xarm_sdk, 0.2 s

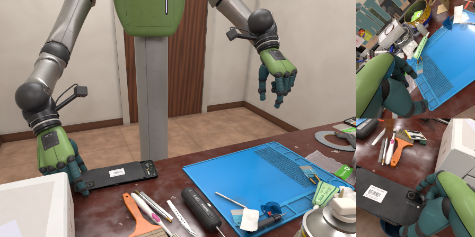R 659 -157 13, -10 33 -94, 96 28 0, 52, tips 15 2 125, 15 94 125, 7 44 74, -10 40 66, -22 39 59. L 527 333 157, 0 3 -100, -97 -24 0, 29, tips 15 -16 124, 15 -77 125, 6 -44 74, -10 -40 66, -22 -39 60. Camera 1145 19 382, -91 9 -41, 9 100 2
right.set_servo_cartesian([658.6, -156.7, 13.1, 180.0, -20.2, 106.3])
right.set_gripper_position(462)
right.move_thumb(15.1, 1.7, 124.6)
right.move_index(15.5, 94.0, 124.9)
right.move_middle(6.5, 43.7, 74.0)
right.move_ring(-9.7, 40.2, 65.9)
right.move_little(-21.7, 39.1, 59.1)
left.set_servo_cartesian([527.4, 332.5, 156.7, -179.9, 1.5, -76.2])
left.set_gripper_position(259)
left.move_thumb(14.9, -16.3, 124.4)
left.move_index(14.8, -77.3, 125.1)
left.move_middle(6.3, -43.7, 74.4)
left.move_ring(-10.2, -40.0, 65.9)
left.move_little(-21.6, -39.1, 59.7)

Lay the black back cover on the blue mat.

right.set_servo_cartesian([657.3, -156.7, 11.0, 180.6, -20.2, 106.2])
right.set_gripper_position(300)
right.move_thumb(15.1, 6.4, 124.6)
right.move_index(15.5, 85.2, 125.9)
right.move_middle(6.6, 43.8, 73.7)
right.move_ring(-9.7, 40.2, 66.5)
right.move_little(-21.5, 39.1, 59.2)
left.set_servo_cartesian([527.5, 332.5, 156.7, -179.9, 1.5, -76.2])
left.move_thumb(14.6, -16.0, 124.2)
left.move_index(14.7, -77.5, 125.1)
left.move_middle(6.3, -43.7, 74.7)
left.move_ring(-9.5, -40.6, 66.4)
left.move_little(-21.2, -39.2, 59.4)
